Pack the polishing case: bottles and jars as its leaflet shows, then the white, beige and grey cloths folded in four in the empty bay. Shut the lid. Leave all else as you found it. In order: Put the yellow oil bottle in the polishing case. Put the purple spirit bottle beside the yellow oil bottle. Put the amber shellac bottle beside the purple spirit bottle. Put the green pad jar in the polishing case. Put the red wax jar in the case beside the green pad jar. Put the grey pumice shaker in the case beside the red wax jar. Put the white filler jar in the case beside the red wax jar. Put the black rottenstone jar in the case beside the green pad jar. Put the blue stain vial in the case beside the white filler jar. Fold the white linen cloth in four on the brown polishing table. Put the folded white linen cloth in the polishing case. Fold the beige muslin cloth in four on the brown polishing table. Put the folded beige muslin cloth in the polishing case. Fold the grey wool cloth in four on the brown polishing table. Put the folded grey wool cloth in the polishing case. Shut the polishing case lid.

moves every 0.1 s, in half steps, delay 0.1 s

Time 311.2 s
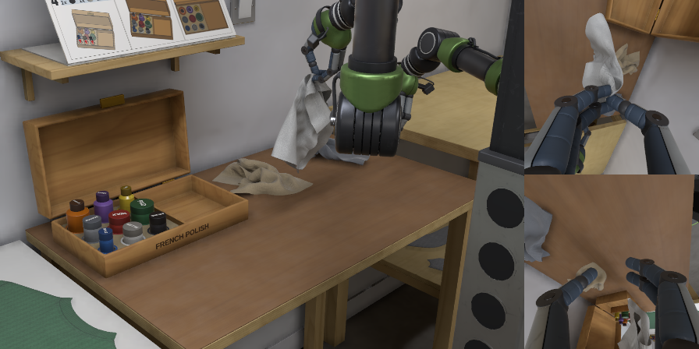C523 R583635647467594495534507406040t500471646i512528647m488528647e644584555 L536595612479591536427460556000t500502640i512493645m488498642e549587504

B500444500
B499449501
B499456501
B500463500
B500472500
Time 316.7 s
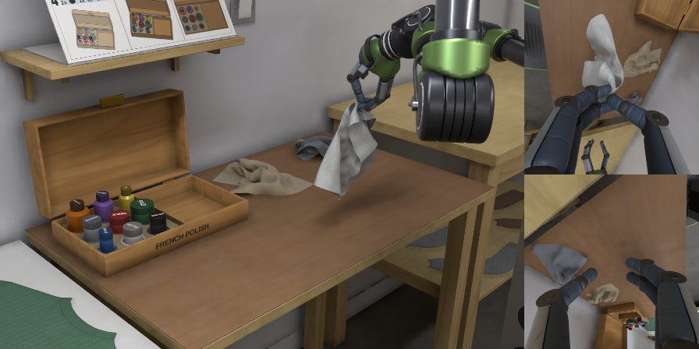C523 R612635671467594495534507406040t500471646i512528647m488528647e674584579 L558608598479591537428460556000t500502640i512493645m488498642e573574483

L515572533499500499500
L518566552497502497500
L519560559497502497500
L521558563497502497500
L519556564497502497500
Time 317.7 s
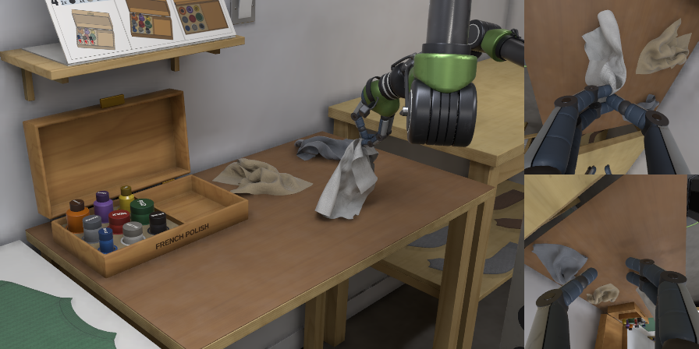C523 R612635671467594495534507406040t500471646i512528647m488528647e674584579 L564635618482593533428465559000t500502640i512493645m488498642e574583504

L519556564497502494500
L519554564
L518554563497502497500
L519552564494504497500
L520550567493504496500
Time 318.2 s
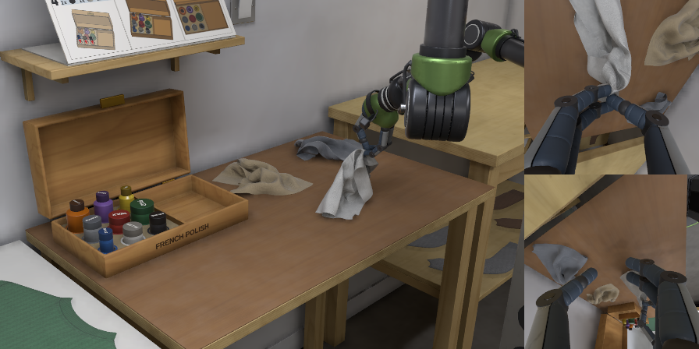C523 R612635671467594495534507406040t500471646i512528647m488528647e674584579 L568647632485594531428468561000t500502640i512493645m488498642e577587519

L518548569491504495500
L518548569491504495500
L521548569491504495500
L521546569491504495500
L521546569491504495500
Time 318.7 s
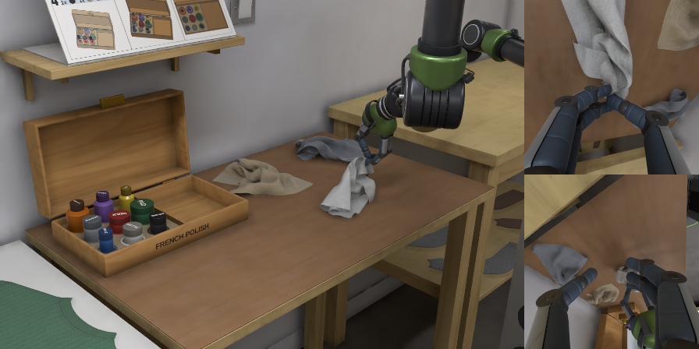C523 R612635671467594495534507406040t500471646i512528647m488528647e674584579 L572658646488596526429474565000t500502640i512493645m488498642e579587538

L520546570491502495500
L520544567490502496500
L518542563490502496500
L516536553491504495500
L513528542
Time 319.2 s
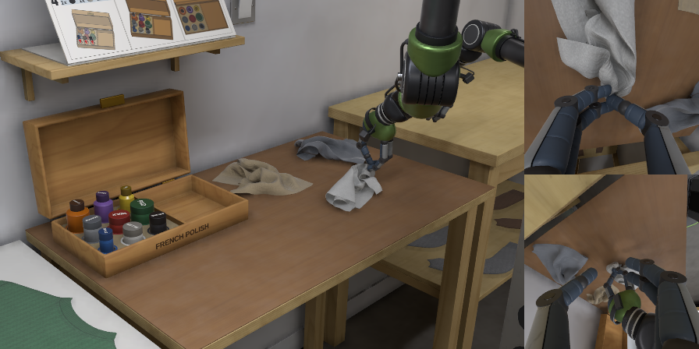C523 R612635671467594495534507406040t500471646i512528647m488528647e674584579 L576668661492598519429481568000t500502640i512493645m488498642e583582560

L508518527497502497500
hold
hold
hold
hold
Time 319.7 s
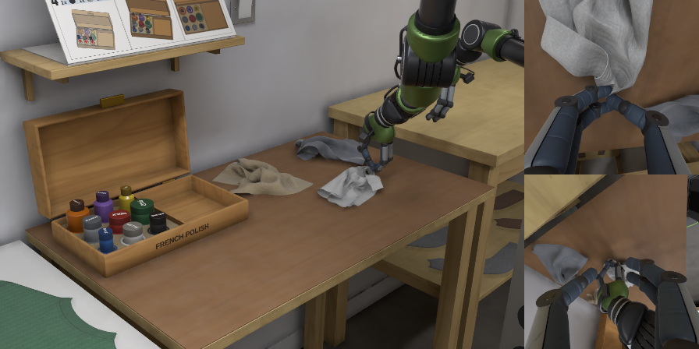C523 R612635671467594495534507406040t500471646i512528647m488528647e674584579 L578672667494598516430484569000t500502640i512493645m488498642e584578571

hold
hold
hold
L499500499
hold
hold
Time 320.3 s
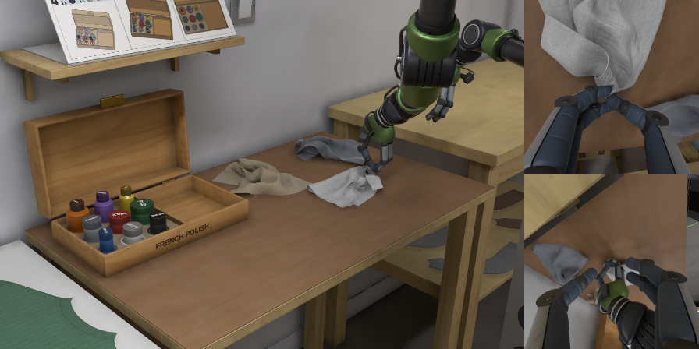C523 R612635671467594495534507406040t500471646i512528647m488528647e674584579 L578672667494598516430484569000t500502640i512493645m488498642e584578571

hold
Lt500484491
L500500500t500491496i500514494m500506497
L501500501t500504502i500502499m500496502
L501500501t500513505i500493501m500488504
L501500501t500519505i500488501m500485503
L501500501t500514504i500491501m500491502
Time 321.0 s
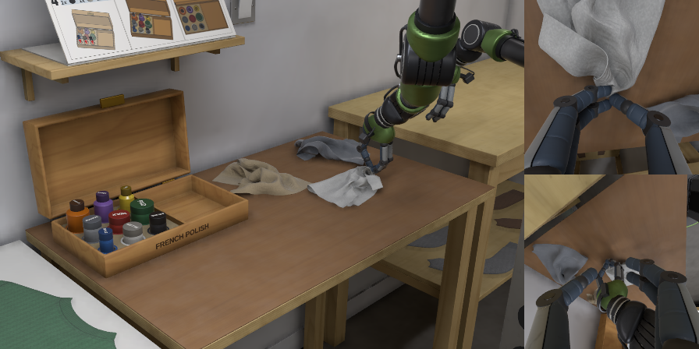C523 R612635671467594495534507406040t500471646i512528647m488528647e674584579 L578673668494598516430484569001t500509643i512490645m488491645e584578572

L502500504t500511502i500489501m500490501
Lt500504501i500494501m500494501
L503500503t500504500i500494500m500493500
L501496501t500503500i500497500
L500476500t500505500i500496500m500495500
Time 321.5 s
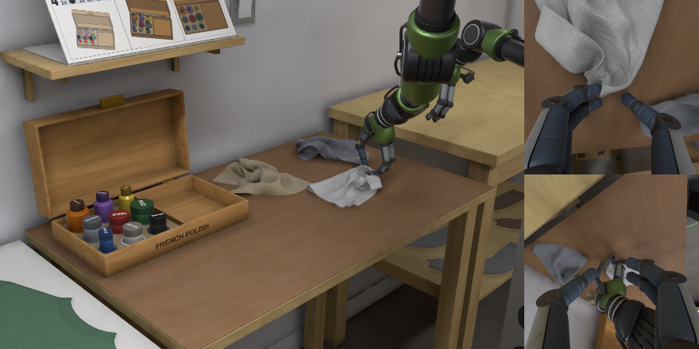C523 R612635671467594495534507406040t500471646i512528647m488528647e674584579 L579673669494598516430484569027t500523646i512478647m488479647e584577573

L498450496
R500500494500504500500 L492430485500494500500t500505500i500496500m500495500
R500502492497510500500 L486422474500488497500
R501504487493522499500 L474436457501476496500
R501508484491532497500 L464454445501466493500
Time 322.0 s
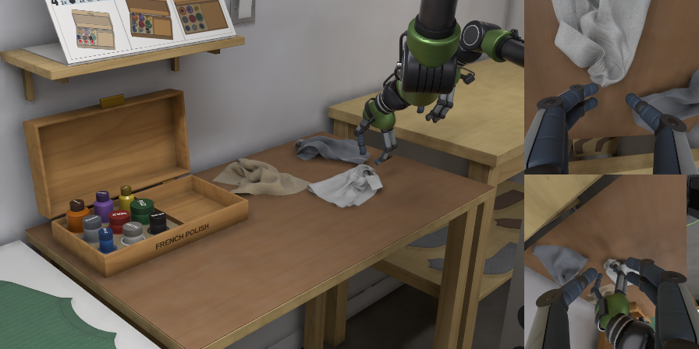C523 R612635671467594495531506405040t500471646i512528647m488528647e674584579 L577662667494598516427484566039t500529646i512473647m488473647e583580566

R501510482489538498500 L457470438503458491500i500499500
R501512482489542498500 L457478435503454491500
R501512482489542498500 L455482434503452491500
R501512482489542498500 L455482434503452491500
R501512482489542498500 L455482434503452491500
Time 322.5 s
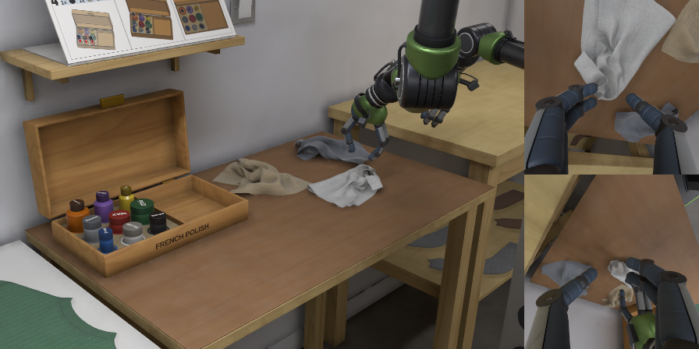C523 R612638667467594496504498400040t500471646i512528647m488528647e677583579 L568656654495599516409489541040t500529646i512472647m488472647e581584554

R501512482489542498500 L458482434503452491500
R499512480489542498500 L456482432501452490500
R499510483489542498500 L456482432501452490500
R499510483489542498500 L455482434503452491500
R499510483489542498500 L458486434503454491500
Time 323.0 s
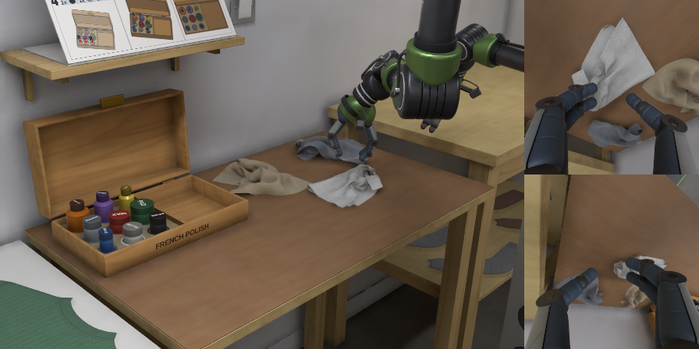C523 R612640664468595498473489404040t500471646i512528647m488528647e680583580 L559652640496599517400495507040t500529646i512472647m488472647e579586545

R499512480489542498500 L461488436503454491500
R499514480489542498500 L467492439503454491500
R498514479490540499500 L471494446502452489500
R498514479489538500500 L477496451502452489500
R498514479489538500500 L480498457504454490500
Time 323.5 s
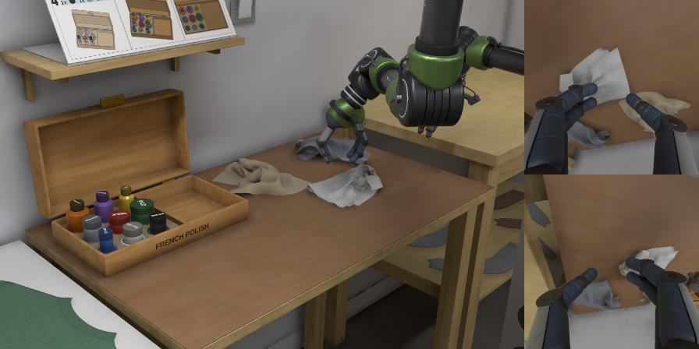C523 R612643660469595500446483418040t500471646i512528647m488528647e680584584 L551650628498598518404503473040t500529646i512472647m488472647e578587537

R498514479489538500500 L483502457504454490500
R498514479489538500500 L481502458505454488500
R496514477489538500500 L481502458505454488500
R496514477489538500500 L483502457504454487500
R496516477489538500500 L483502457502454489500
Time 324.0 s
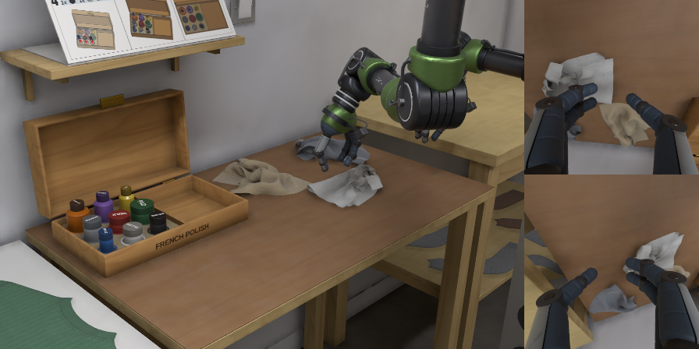C523 R611646656468595501426476437040t500471646i512528647m488528647e680585586 L547651619499598521419512443040t500529646i512472647m488472647e578587534

R498516479489538500500 L483502457502452489500
R495514479489538500500 L483504457504452490500
R496514480487538499500 L486504457505454488500
R498514479487538499500 L484504458505454488500
R496514477489538500500 L484502458505454488500
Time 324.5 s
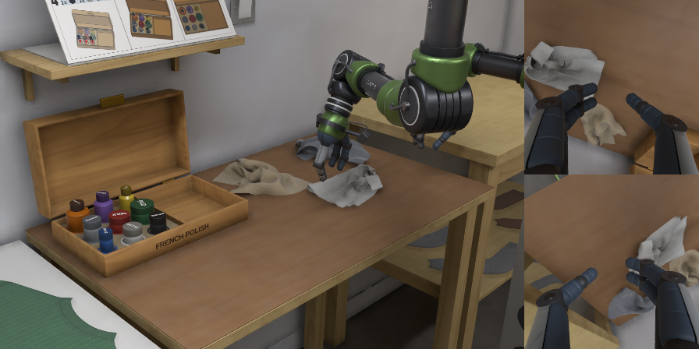C523 R610650652469595502412472463040t500471646i512528647m488528647e678585589 L544651611500597524444520420040t500529646i512472647m488472647e579587530

R498514479489534500500 L484502458504456490500
R498510485492524500500 L490502469501468493500
hold
hold
hold
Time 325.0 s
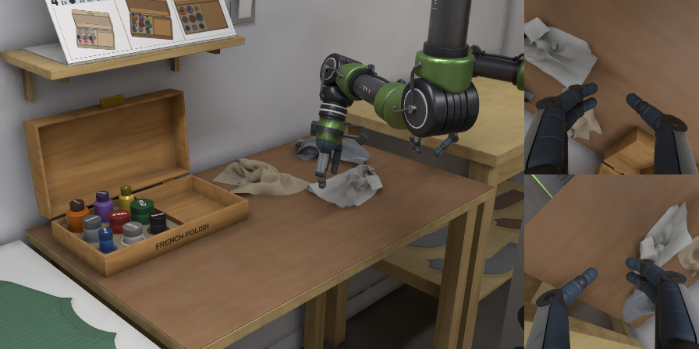C523 R610652649469595502406470482040t500471646i512528647m488528647e677586590 L541652605500597526466524409040t500529646i512472647m488472647e580587527

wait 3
L501498499
hold
hold
R479510497501500496500t500501500i500499500m500499500
R454520493500500489500
R429532491499498483500t500505499i500495499m500496499
R413540491498498479500t500504500m500496500
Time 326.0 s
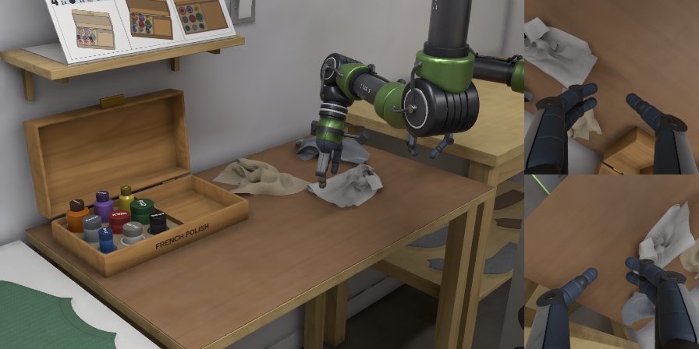C523 R605654649473596502405474482039t500472646i512527647m488527647e674586593 L541652605500597525466524409040t500529646i512472647m488472647e580587527

R402546488498496476500t500505499i500495499m500495499
R398550487498496473500t500511497i500491498m500491498
R403550487496496475500t500502500i500499500m500498500
R415550489496498477500t500507498i500495499m500495499
R443552491t500496502i500503501m500502501
